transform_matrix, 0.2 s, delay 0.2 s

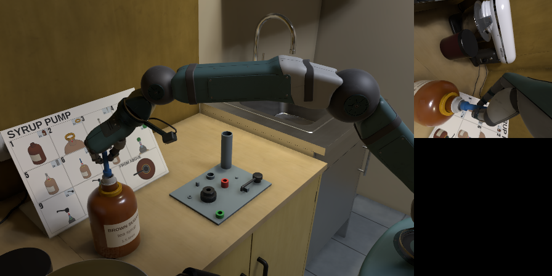R 657 422 1057, 52 -19 -83, 26 96 -6, 1, tips 17 35 125, 16 57 126, 6 45 62. Camera -4 781 1500, 61 -64 -48, -72 -69 0
matrix: -0.811 0.260 0.523 0.657 0.184 0.964 -0.194 0.422 -0.555 -0.061 -0.830 1.057; gripper: 0.001; thumb: 0.017 0.035 0.125; index: 0.016 0.057 0.126; middle: 0.006 0.045 0.062

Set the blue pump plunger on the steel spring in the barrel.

matrix: -0.815 0.260 0.518 0.657 0.181 0.963 -0.199 0.421 -0.551 -0.068 -0.832 1.033; gripper: 0.000; thumb: 0.018 0.050 0.120; index: 0.019 0.040 0.120
